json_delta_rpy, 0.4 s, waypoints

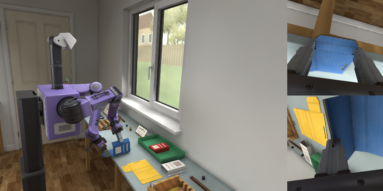R 446 -62 861, 1 -70 -72, -1 72 -70, 2. L 347 -23 779, 50 0 -87, -1 100 0, 69. Base. Camera -163 -1161 1486, 57 79 -22, 82 -58 4

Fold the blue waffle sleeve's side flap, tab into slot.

{"right": {"position": {"x": -0.1, "y": 16.9, "z": 20.9}, "rotation": {"roll": 0.3, "pitch": 0.2, "yaw": 0.1}, "grip": 0.00}, "left": {"position": {"x": 0.1, "y": 0.1, "z": 0.2}, "rotation": {"roll": 0.1, "pitch": 0.0, "yaw": -0.3}, "grip": 0.70}}
